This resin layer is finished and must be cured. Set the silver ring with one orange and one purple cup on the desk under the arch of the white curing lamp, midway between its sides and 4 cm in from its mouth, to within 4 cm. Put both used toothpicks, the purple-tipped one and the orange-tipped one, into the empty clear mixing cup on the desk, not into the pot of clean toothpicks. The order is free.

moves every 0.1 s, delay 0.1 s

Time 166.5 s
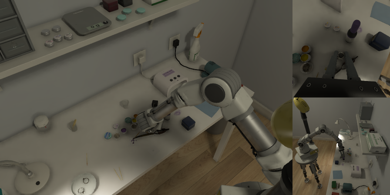C547 R512727422522581555593500463023e549612366

R501451503504487499500
R504445509506483499500
R510449517506482499500
R516461528506481499500
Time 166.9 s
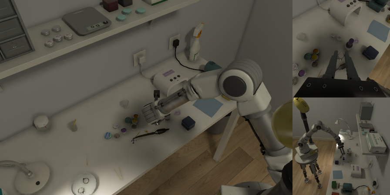C547 R513709424513577562598501479023e557600360

R522474537507481499500
R526487543507481500500
R527495545507481500500
R528501546506481501500
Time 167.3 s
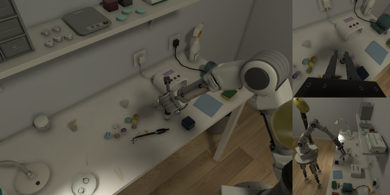C547 R520700436499572569600500501023e568591358

R528506545506480501500
R529510544506480502500
R527515543506480502500
R525520541507480503500
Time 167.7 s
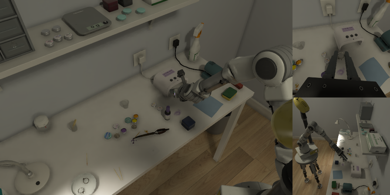C547 R533702454479566572596500529023e579593366

R522526540507480504500
R518532536506480505500
R513534534506481505500
R502531533505486504500
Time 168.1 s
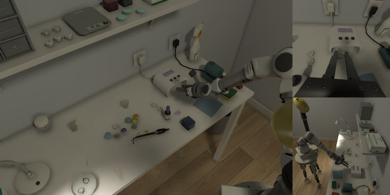C547 R540712467461561569587500550023e604607384

R491527533
R482521530501497501500
R481518525
R484513519
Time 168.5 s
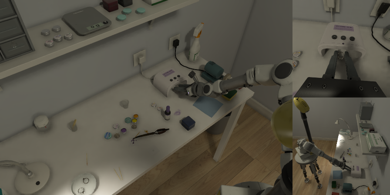C547 R538723480450556566580500561023e615627394

R487511515
R492507511
R494504507501500500515
R497502503501500500514
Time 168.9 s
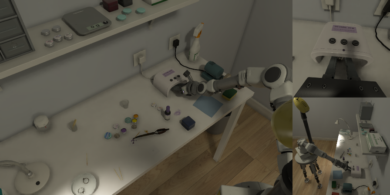C547 R534727486450556566579500561024e610634398

hold
hold
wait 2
R505496494
R511490486
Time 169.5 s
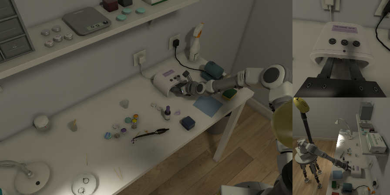C547 R534727486450556566579500561037e609635398

R521482474
R525476465499500500500e522462481
R517473458498502499500
R499473455497503498500
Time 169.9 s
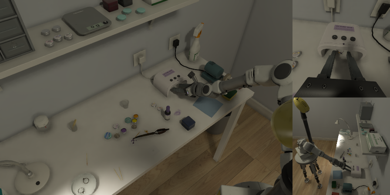C547 R539723480450556566580500561037e616626394

R478476455496505497500
R465479458496505497492
R457482460496505497500
R456485461496505497500
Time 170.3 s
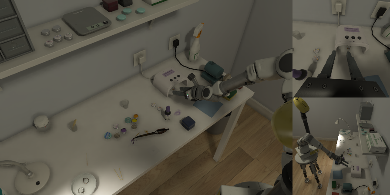C547 R535712461455560566583500556030e605608385

R456486460496506497500
R455488459496506498500
R455491459497506498500
R455494459497505498500e450489465
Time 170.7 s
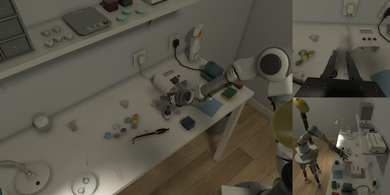C547 R518707447461564566586500550029e584598374

R454497458497505498500e452492465
R455497459497506498493e457496468
R456500459497506498500e462501473
R456500458497506499500e466504476
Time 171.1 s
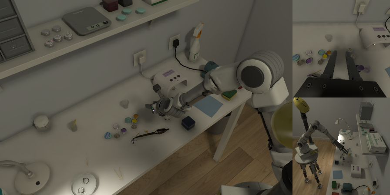C547 R500705431467568566590500544029e566595361

R456501458498505499500
R456501459498505499500
R455503459498505499500
R455504458498506500500
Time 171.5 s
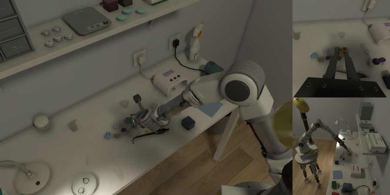C547 R483705416473570566593500538022e554597354

R456507458499506500500
R456510458500505500493
R456514459500505499500
R456516460500505500500
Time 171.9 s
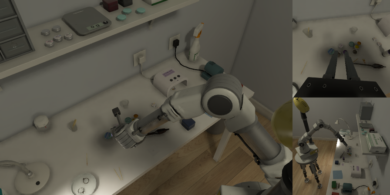C547 R468707402478571566595500532022e542604349

R458519462500505500500
R459521462500505500500
R461523464500505500500
R465522467500504501500
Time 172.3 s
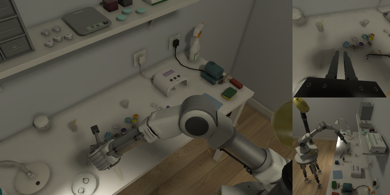C547 R449714386483572568597500524015e528618343

R471520473500503501500
R477515479
R484511486500501500500
R490507491
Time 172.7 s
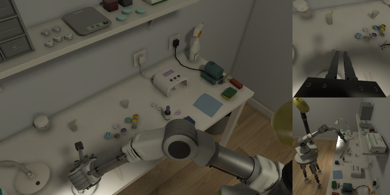C547 R437722375487572568598500519015e519632336

R495503496
hold
hold
hold
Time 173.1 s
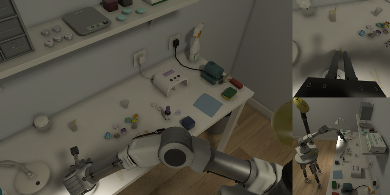C547 R434724372487572568598500519015e517636334

hold
R498503504
R497506507
R497511508
R497512506
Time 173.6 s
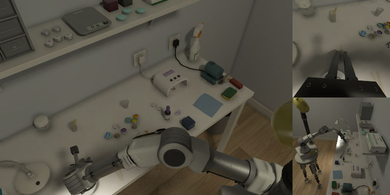C547 R434725374487572568598500519015e517637335

R498511504
R499507502
R500504500
R500501500500500500492
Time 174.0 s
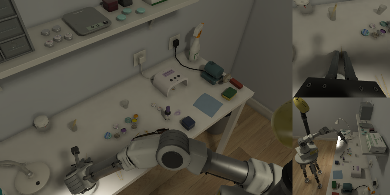C547 R433729376487572568598500519015e516641335

hold
R500500501
hold
hold
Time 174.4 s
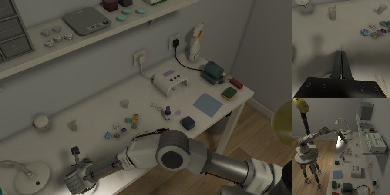C547 R433729376487572568598500519003e516641335

hold
R500500499500500500495
hold
hold
hold
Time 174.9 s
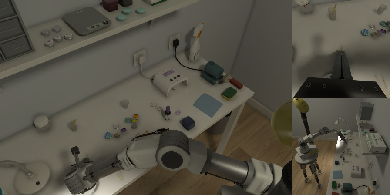C547 R433729376487572568598500519001e516641335

hold
R501492501
R503483505499499499500
R508473516495495497500
R513472526490491494500
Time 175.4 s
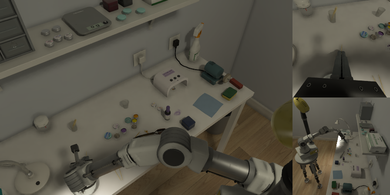C547 R434725377487572568598499520001e517639336

R517471534487488491500
R518476535487487490500
R518481536488486489500
R518485536489485489500
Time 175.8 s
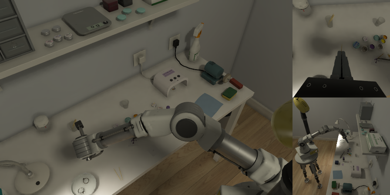C547 R440715389486583553593493536001e526628349

R517489535489484489500
R517493534490484489500
R517496533492483489500
R516497531493483489500
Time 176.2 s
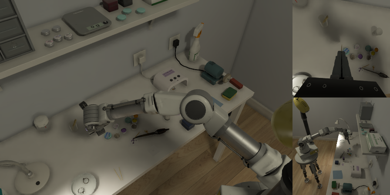C547 R446711400488591540584488553001e534627362

R515498529494482490500
R514499528495482490500
R514499526496481490500
R514500526497481490500
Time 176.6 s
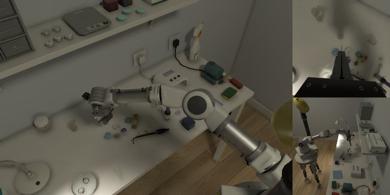C547 R452710411493595530568483572001e537632369

R513501524498481490500
R512501523499481490500
R511500522499481490500
R512501521500480491500
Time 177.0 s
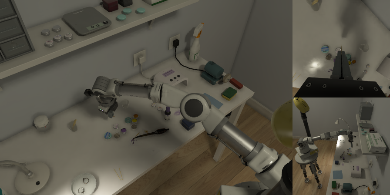C547 R458710421499597525545478586001e537639372

R512501521501480491500
R512500521502480491500
R511500520502481491500
R511501520502480492500
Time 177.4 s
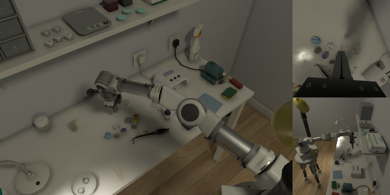C547 R463710430504596526515474595001e535645372

R511501520503480492500
R512501520503480493500
R511500518504480493500
R512500519504480494500
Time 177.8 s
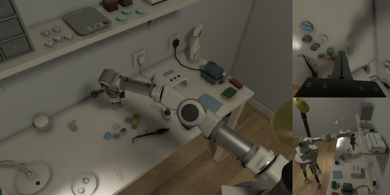C547 R467711437507595531487470595001e535647373

R511500518505480494500
R511500520505481494500
R511500519505483495500
R511500520504486496500
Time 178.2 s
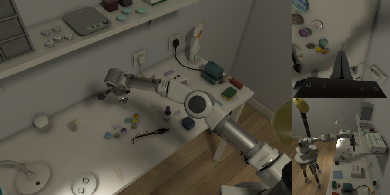C547 R472711444506592538461467586001e541642377

R511499518502492498500
R508500514
R505500508
R502500503
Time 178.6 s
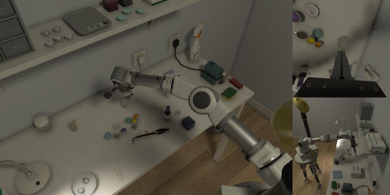C547 R475711450504591541451466580001e545641380

hold
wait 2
R499503501
R498507502
R497512503
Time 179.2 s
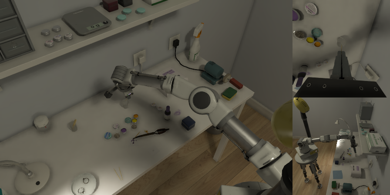C547 R476711451504591541452466581001e545642381

R496515503
R496516502
R496514501
R497509500
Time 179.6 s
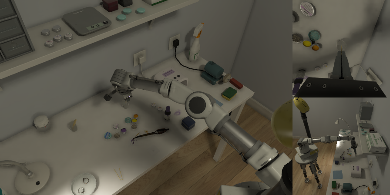C547 R474717452504591541452466581001e543647380

R499506500500499500515
R500502500501500500513
hold
R499500500500500500500
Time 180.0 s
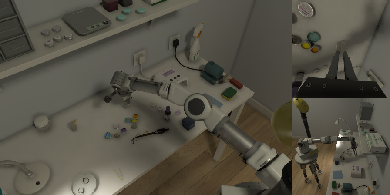C547 R474719452504591541451466580014e542649380

R500500500
hold
hold
hold
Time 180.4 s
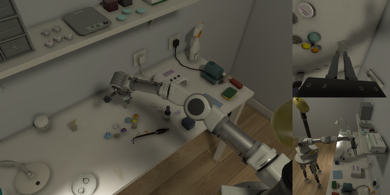C547 R474719452504591541451466580014e542649380

hold
R501491499
R502483496499499501500
R505483487495495504500
R508493478490491507500e537464518
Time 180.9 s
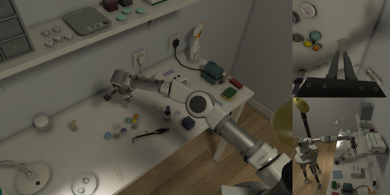C547 R474715451503591541451466580014e543646380

R510500475486488509500e543471521
R509503476484487510500e541483520
R509505477484487510500
R509505478484487510500
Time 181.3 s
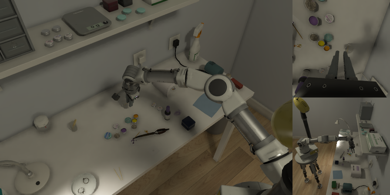C547 R477715442487596524442473577014e558635387

R508504477483488510500
R508504478482488509497
R508504477482488509500
R509504478482489508500
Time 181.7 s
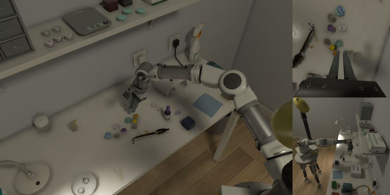C547 R480716433472596500433481572011e571637394

R510504478482489508500
R509505478482489507500
R509506478481490507500
R509507478481490506500
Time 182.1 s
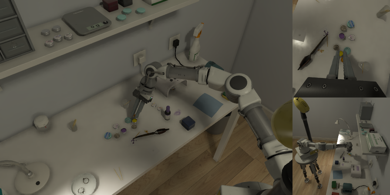C547 R484718425464590474425489565011e578645398

R509508480482491506500
R508508481483492505500
R508509481486494504500
R507510481489495502500
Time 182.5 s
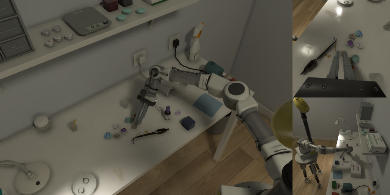C547 R487721417462578450418497558011e580656400

R506509484494497501500e507515503
R504507488
hold
R501501498
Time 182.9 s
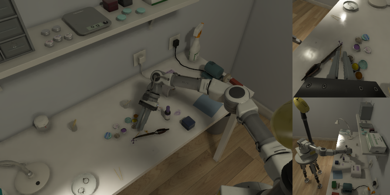C547 R489724411463573443416500555011e582663401

hold
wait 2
R498503497
R497506495
R496510493
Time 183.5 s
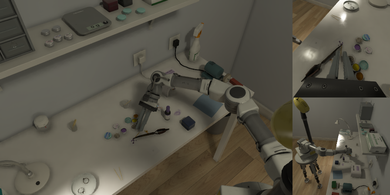C547 R489724411463573443416500555011e583663401

R497512495
R498511496
R499507499
R500503500
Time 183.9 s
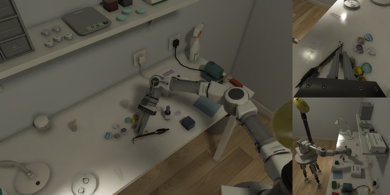C547 R487728409463573443416500555011e582665401

R500501501500500500495
R500501500
R500500499
hold
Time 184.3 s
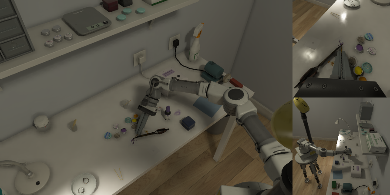C547 R487729409463573443416500555002e582665401

hold
hold
R500500501
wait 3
R500500502500505500500
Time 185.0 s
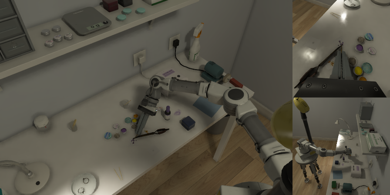C547 R487729409463573443416500555002e582665401

R501500504500510500500
R502500506500515500500
R502497506500516500500
R502489507501511500500
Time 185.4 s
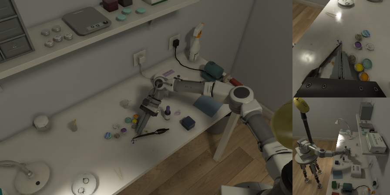C547 R488729410455573449425500566002e587664402

R501479508503504498500
R499473510507497495500
R497472511512493492500
R495474513515491490500
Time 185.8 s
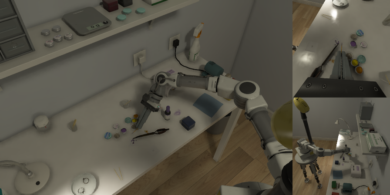C547 R488721414456578455427499569002e591658402

R494476514516490490500
R493478516517491491500
R493480518517491491500
R492484521518492492500
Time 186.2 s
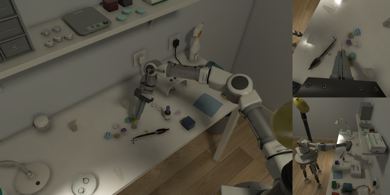C547 R486712419472591469419495559002e579646399

R491487523518492492500
R490491526518492493500
R489494526518492493500
R490497527519492493500
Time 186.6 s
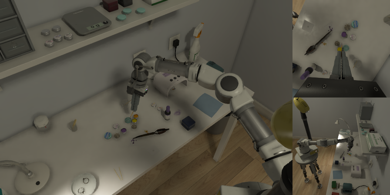C547 R483707428484598488413492548002e568640393

R490498527520492494500
R489499529520492495500
R489500528519492496500
R489501529519493497500
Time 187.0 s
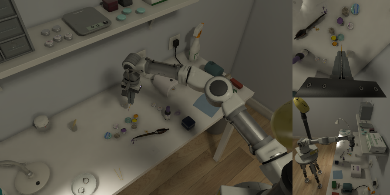C547 R479707439492599512407489536002e558639388

R490501528519493497500
R489501529517494498500
R489500527514495499500
R491500523509497499500
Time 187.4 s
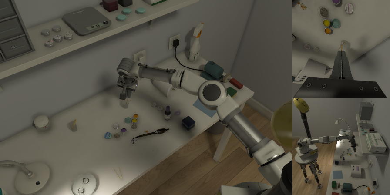C547 R475707450494594533404486525002e553640385

R494498516
hold
R499500503
hold
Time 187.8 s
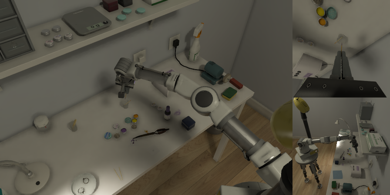C547 R473707455495592538404485522002e547645383

hold
hold
R500504499
R501510498
R502517497
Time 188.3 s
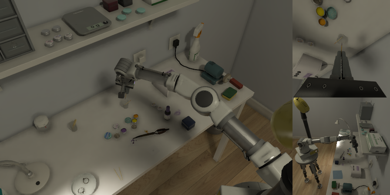C547 R473707455495592538404485522002e547645383

R502521497
R500521497
R499518497
R499513497
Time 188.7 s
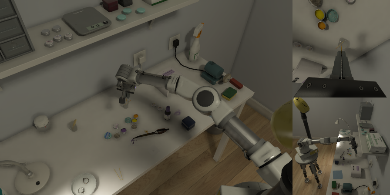C547 R473715454495592538404485522002e549646385

R500508498500500500512
hold
hold
hold
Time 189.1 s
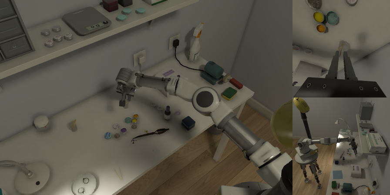C547 R473718453495592538404485522014e549648385

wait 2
R500491500
R502482498500501501514
R509474490498506501500
R517473481495512501523
R523475475493517502500
